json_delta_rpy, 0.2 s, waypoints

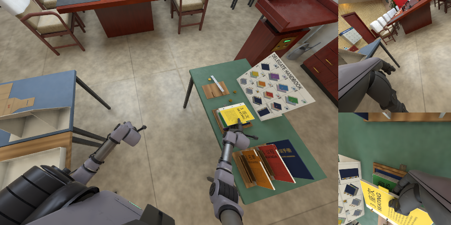R 671 -307 78, 98 17 -9, -5 -24 -97, 0, tips 15 36 124, 21 52 125, 5 50 125, -11 48 121, -28 46 109. L 290 339 75, 6 -2 -100, -31 -95 -1, 96, tips 15 12 123, 26 -105 124, 5 -106 125, -16 -106 122, -40 -102 103. Base. Camera 212 25 878, 35 17 -92, 43 -90 0

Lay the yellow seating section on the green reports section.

{"right": {"position": {"x": 0.9, "y": 0.4, "z": -3.4}, "rotation": {"roll": -1.1, "pitch": 1.1, "yaw": 0.0}, "thumb": {"thumb_x": 4.6, "thumb_y": 40.0, "thumb_z": -23.0}, "index": {"index_x": -2.0, "index_y": -21.8, "index_z": -12.0}, "middle": {"middle_x": 0.0, "middle_y": -12.2, "middle_z": -6.4}, "ring": {"ring_x": 0.1, "ring_y": -4.7, "ring_z": -2.2}, "little": {"little_x": -0.9, "little_y": -0.4, "little_z": -0.7}}, "left": {"position": {"x": 0.2, "y": -0.2, "z": 0.0}}, "base": {"forward": -0.1, "left": 0.1, "turn_left": 0.0}}
